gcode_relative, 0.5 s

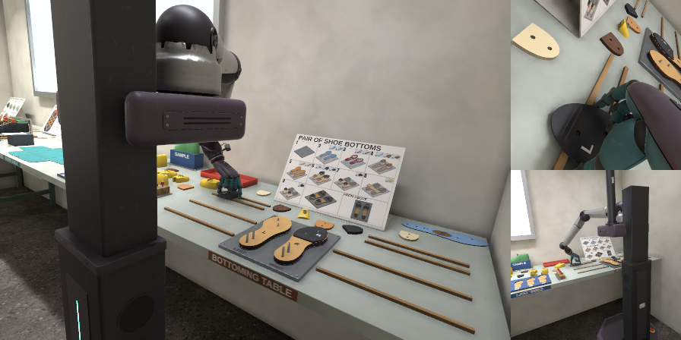R 509 278 16, 0 0 -100, 10 -99 0, 61, tips 15 -5 125, 15 99 125, 6 44 74, -9 40 66, -21 39 59. Base. Camera -315 -473 378, 77 59 -23, 62 -78 7

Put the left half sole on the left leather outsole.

G91 G1 X0.0 Y0.0 Z0.0 A0.0 B0.0 C0.0 S52.8
M100 (thumb) 0.2 5.4 0.0
M100 (index) 0.0 -8.0 -0.2
